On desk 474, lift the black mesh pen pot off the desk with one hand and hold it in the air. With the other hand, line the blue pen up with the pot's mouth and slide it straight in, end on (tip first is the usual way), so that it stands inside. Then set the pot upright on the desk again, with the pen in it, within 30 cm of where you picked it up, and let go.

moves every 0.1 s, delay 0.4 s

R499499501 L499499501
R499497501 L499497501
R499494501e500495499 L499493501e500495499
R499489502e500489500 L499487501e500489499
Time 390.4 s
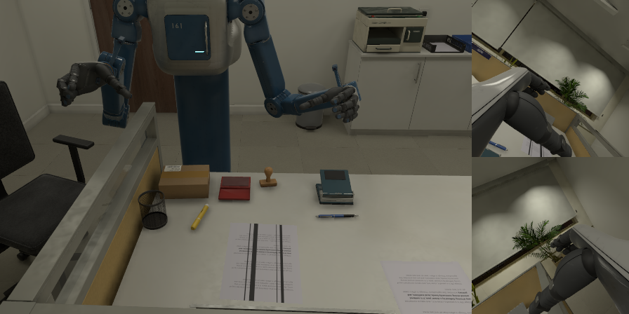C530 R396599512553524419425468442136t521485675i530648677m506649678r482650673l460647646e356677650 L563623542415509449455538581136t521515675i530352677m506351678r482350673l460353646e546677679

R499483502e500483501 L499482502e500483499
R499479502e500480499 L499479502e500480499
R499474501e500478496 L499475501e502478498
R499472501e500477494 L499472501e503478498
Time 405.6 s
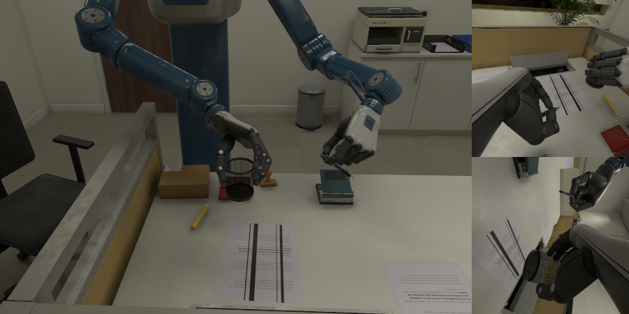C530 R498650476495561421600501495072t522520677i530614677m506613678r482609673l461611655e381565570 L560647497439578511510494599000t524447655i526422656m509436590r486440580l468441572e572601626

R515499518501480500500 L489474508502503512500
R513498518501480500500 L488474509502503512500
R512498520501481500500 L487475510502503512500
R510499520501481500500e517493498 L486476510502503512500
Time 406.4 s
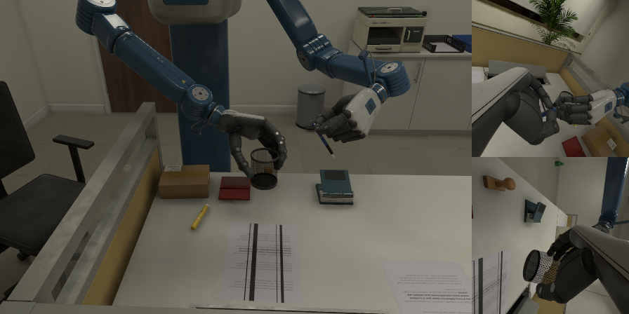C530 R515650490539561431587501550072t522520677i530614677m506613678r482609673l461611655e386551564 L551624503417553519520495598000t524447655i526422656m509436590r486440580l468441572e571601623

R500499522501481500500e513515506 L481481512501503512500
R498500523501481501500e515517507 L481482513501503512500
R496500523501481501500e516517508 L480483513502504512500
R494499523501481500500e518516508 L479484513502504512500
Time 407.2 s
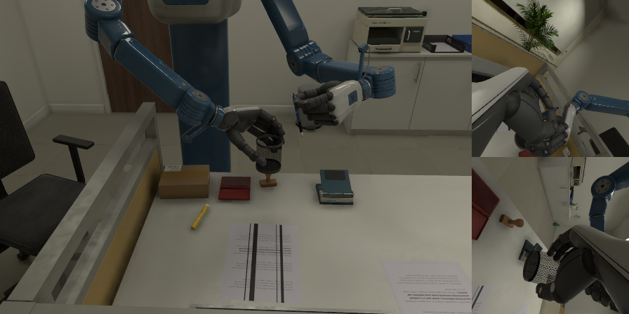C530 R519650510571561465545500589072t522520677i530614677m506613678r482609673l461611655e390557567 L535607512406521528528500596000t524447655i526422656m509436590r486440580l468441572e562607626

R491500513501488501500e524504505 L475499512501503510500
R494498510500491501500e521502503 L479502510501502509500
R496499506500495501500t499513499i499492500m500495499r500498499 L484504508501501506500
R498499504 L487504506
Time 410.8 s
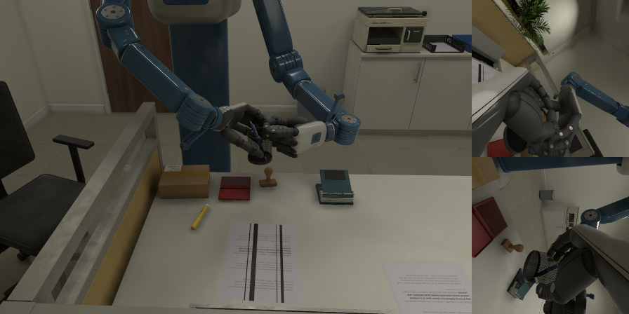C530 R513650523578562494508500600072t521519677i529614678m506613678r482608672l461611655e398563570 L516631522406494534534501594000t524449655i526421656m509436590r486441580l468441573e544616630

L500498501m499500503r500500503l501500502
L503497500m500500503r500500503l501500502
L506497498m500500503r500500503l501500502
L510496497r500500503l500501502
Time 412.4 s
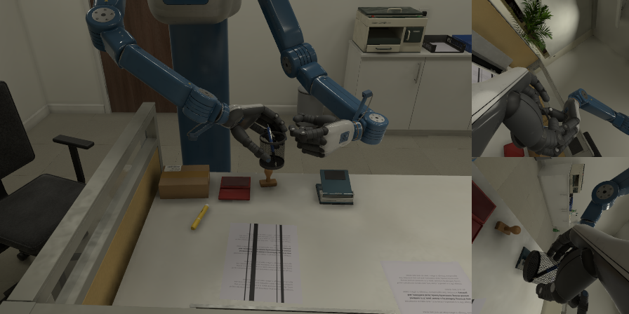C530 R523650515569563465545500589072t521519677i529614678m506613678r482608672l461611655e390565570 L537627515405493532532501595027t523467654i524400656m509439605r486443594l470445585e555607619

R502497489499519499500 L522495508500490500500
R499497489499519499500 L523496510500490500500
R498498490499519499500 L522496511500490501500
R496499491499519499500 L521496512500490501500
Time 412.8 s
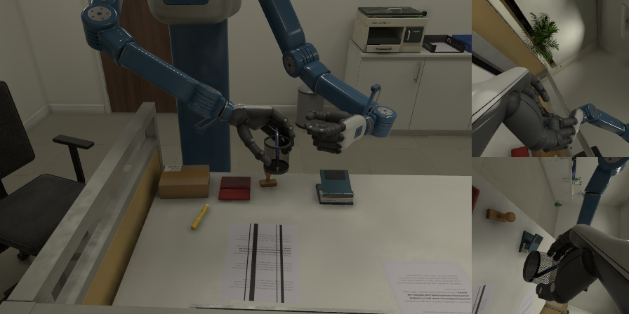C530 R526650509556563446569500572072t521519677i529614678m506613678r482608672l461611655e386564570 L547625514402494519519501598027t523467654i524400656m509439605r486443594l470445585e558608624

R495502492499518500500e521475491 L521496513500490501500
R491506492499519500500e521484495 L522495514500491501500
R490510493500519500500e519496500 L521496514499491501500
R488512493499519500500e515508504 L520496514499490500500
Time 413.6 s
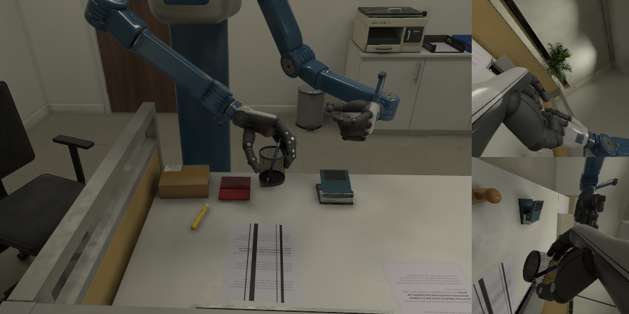C530 R522654499521562425596499527072t521519677i529613678m506613678r482608672l461611655e395548564 L566623521401494491491501600027t523467654i524400656m509439605r486443594l470445585e558615644

R481522502499519500500e504550526 L520497515500490501500
R481523504499519500500e506551531 L519497516499491501500
R479524505499519500500e509550534 L519496516499491500500
R479524508498519500500e513548537 L519497516500490500500
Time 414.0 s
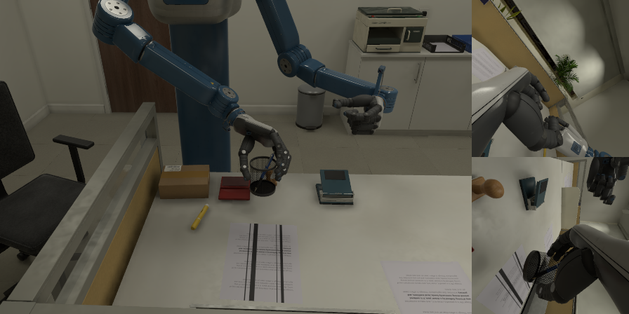C530 R514663496496562422600500495072t521519677i529613678m506613678r482608672l461611655e396559568 L576621527403495475475501597027t523467654i524400656m509439605r486443594l470445585e556617654

R479523509498519501500e516544538 L518496515500491501500
R481521510498517501500e519538538 L514497513500492501500
R483520509498514501500e519529532 L511498510499494500500
R487518508498510501500e518517522 L508498508499495500500
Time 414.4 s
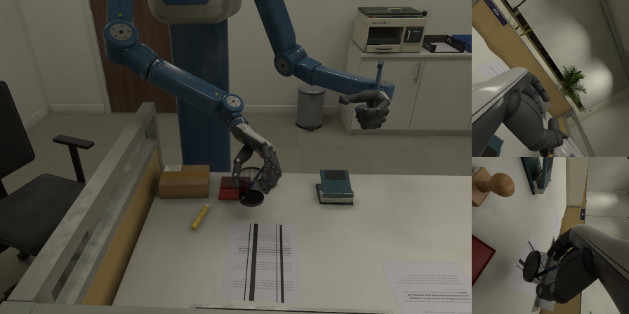C530 R505673498474563427594500467072t521519677i529613678m506613678r482608672l461611655e397579580 L585621533408495461461501592027t523467654i524400656m509439605r486443594l470445585e553619662

R491516506499506500500 L505498505
R496512503 L502498503500499501500
R498510502
R499507502
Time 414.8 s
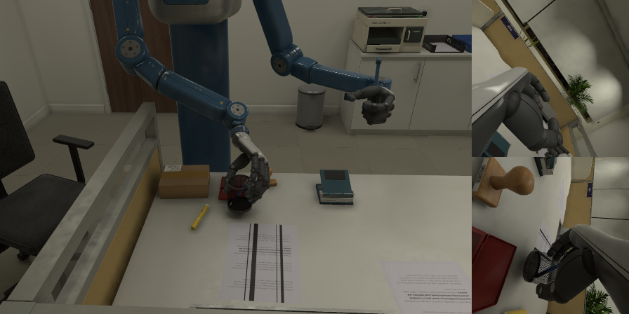C530 R496683501458563435584500446072t521519677i529613678m506613678r482608672l461611655e402594594 L592620538413494451451501587027t523467654i524400656m509439605r486443594l470445585e550621668

R499503501
hold
hold
Rt500511499i500495500m500497499r501500500
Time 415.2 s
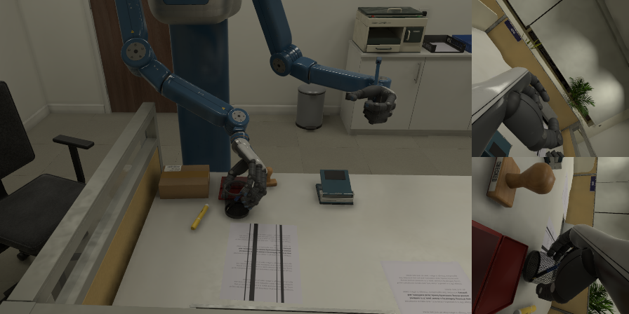C530 R495688502455562436582500443072t521519677i529613678m506613678r482608672l461611655e406597598 L593620538414494450450501586027t523467654i524400656m509439605r486443594l470445585e549621669

Rt500504500i500498500m500499500r501500500
R499498501t500499500i500501500m500501500r499500500
Rr499500500l500501500
Rt500499500i500501500m500501500r500501500l500502500
R500498502i500501500m500501500r500502500l500502500
R502493505t500498500i500503500m500503500r500503500l500503500
R505487509t500494500i500506500m500506500r500508500l500508500
R508480514t500492500i500509500m500509500r500513500l500512500
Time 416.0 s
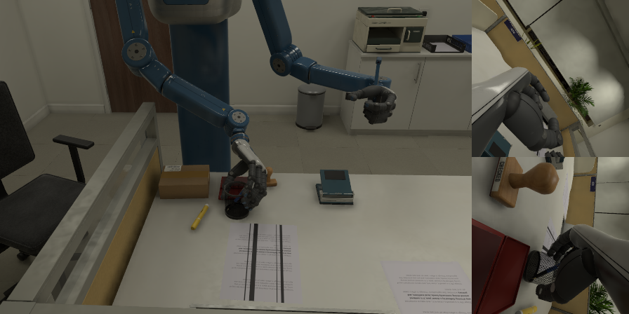C530 R495689502456562436582500443076t521517677i529615678m506614678r482609672l461611655e406597599 L593620538414494450450501586027t523467654i524400656m509439605r486443594l470445585e549621669

R511474518t500491500i500510500m500510500r500514500l501509500
R514466521t501491500i500510500m500510500r500513500l501507498e499497497
R516461523t501492500i500507500m500508500r500509500l500509497e501495495
R515457522e502495495
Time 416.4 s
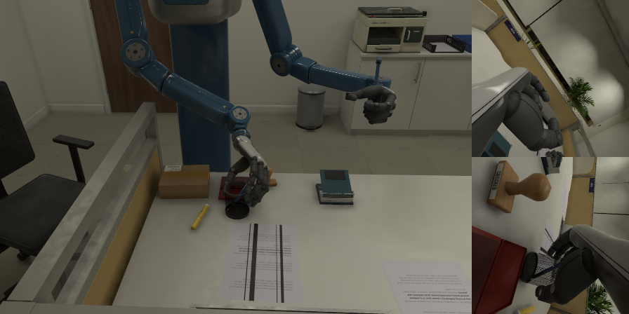C530 R497685505456562435582500443085t521513677i529620678m506619678r482616672l460619656e405598599 L593620538414494450450501586027t523467654i524400656m509439605r486443594l470445585e549621669

R514457522500501501500e504496496
R514456521e507495495
R513457520e509494495
R510464516e510495496
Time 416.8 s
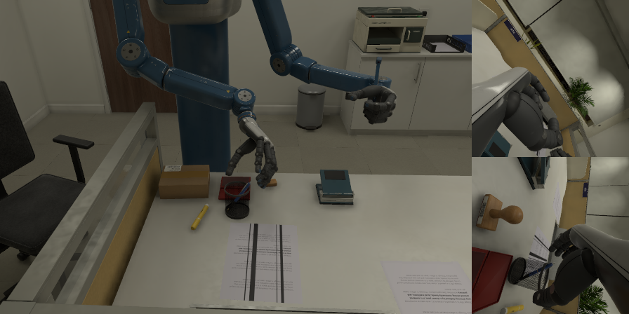C530 R503671514457562435583499444108t521502677i530632678m505631678r482632673l461629654e402597597 L593620538414493450450501586027t523467654i524400656m509439605r486443594l470445585e549621669

R507474511e510495497
R503486506
hold
R499499501
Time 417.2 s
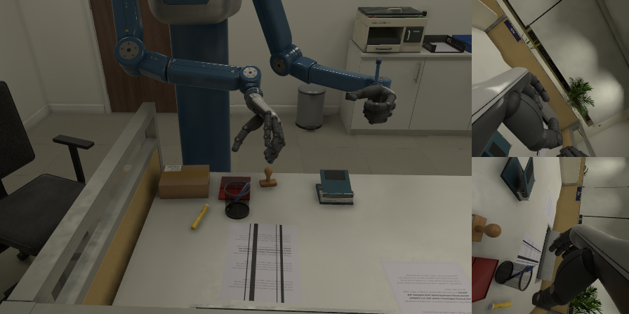C530 R509653522457562435583499444110t522500677i530632678m505632678r482633672l461633653e401596595 L593620538414493450450501586027t523467654i524400656m509439605r486443594l470445585e549621669

hold
hold
hold
hold
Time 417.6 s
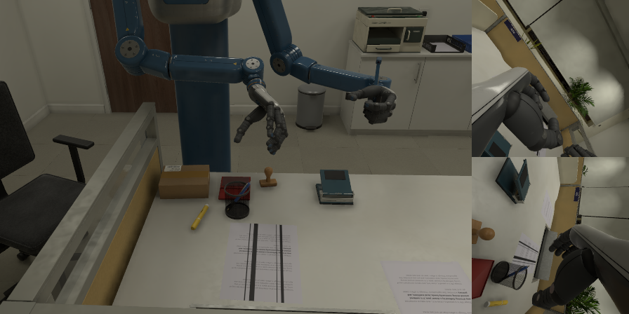C530 R510649524456562435582500443110t522500677i530632678m505632678r482633672l461633653e402594595 L593620538414494450450501586027t523467654i524400656m509439605r486443594l470445585e549621669

hold
hold
hold
hold
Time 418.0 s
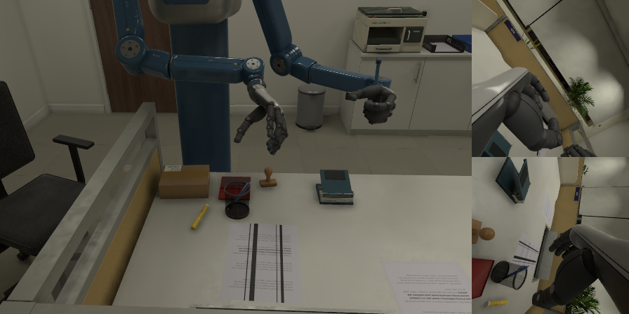C530 R510649524455562435582500443110t522500677i530632678m505632678r482633672l461633653e402594595 L593620538414494450450501586027t523467654i524400656m509439605r486443594l470445585e549621669

hold
hold
hold
hold
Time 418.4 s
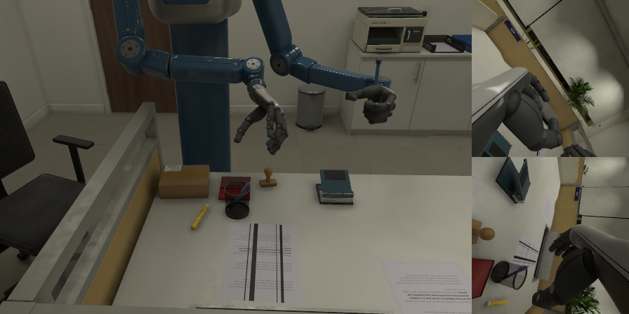C530 R510649524455562435582500443110t522500677i530632678m505632678r482633672l461633653e402594595 L593620538414494450450501586027t523467654i524400656m509439605r486443594l470445585e549621669

done
